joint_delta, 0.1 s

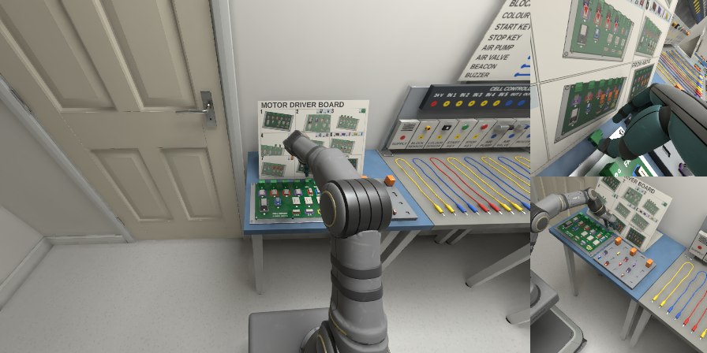R joints 1 30 6 80 -44 61 99, 591 -63 45, 15 3 -99, 29 -96 1, 16, tips 13 19 105, 13 59 105, 6 36 62. Torso joints 370. Base. Camera 24 154 549, 74 -5 -67, -6 -100 0

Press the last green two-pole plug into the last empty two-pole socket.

R478531484465505550576501t500500500i500500500m500500499 B500500500
